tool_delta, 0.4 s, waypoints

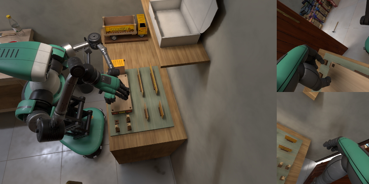R -99 648 372, 0 100 0, 100 0 -1, 96, tips 15 -12 123, 21 106 124, 4 106 125, -13 107 122, -28 104 102. L -172 1077 550, 17 98 -10, 45 1 89, 23, tips 14 -21 124, 15 -73 125, 6 -44 74, -10 -40 66, -21 -39 59. Base. Camera 1275, 2 87 50, 100 -2 0

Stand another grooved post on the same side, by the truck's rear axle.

R500500500 L422389539493517443499t500500500i499501500m500500499r500500500l500500500
